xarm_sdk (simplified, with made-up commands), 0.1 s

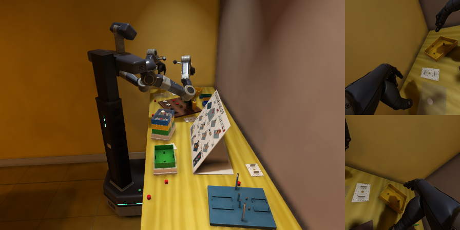R 587 -152 180, 12 9 -99, 91 39 14, 96, tips 15 -18 120, 21 111 122, 4 113 122, -13 113 118, -28 110 98. L 490 65 190, 0 0 -100, -98 -19 0, 41, tips 15 -8 125, 16 -85 126, 6 -43 73, -10 -40 65, -21 -39 59. Base. Camera -895 -1320 795, 65 60 -46, 67 -74 -2
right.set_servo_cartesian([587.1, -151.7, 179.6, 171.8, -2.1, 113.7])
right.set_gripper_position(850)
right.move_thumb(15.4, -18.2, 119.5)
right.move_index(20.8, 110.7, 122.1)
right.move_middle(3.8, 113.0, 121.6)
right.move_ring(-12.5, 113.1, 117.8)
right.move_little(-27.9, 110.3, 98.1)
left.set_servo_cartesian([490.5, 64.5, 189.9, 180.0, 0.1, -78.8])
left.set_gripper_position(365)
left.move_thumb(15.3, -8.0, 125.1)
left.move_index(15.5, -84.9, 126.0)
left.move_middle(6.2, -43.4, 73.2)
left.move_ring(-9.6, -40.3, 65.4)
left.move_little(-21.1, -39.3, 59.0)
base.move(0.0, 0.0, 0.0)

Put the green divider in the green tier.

right.set_servo_cartesian([595.1, -195.9, 151.7, 171.6, -1.7, 120.2])
right.move_thumb(15.3, -18.3, 119.5)
right.move_index(21.1, 114.6, 120.1)
right.move_middle(3.8, 113.0, 121.5)
right.move_ring(-12.4, 113.1, 117.6)
right.move_little(-27.7, 109.7, 98.3)
left.set_servo_cartesian([508.0, 50.3, 165.4, 179.9, 0.2, -69.8])
left.set_gripper_position(407)
left.move_thumb(15.3, -5.0, 124.1)
left.move_index(15.6, -88.6, 125.2)
left.move_middle(6.2, -43.4, 74.3)
left.move_ring(-10.0, -40.3, 66.1)
left.move_little(-21.3, -39.5, 59.7)
base.move(-0.2, -0.1, 0.0)
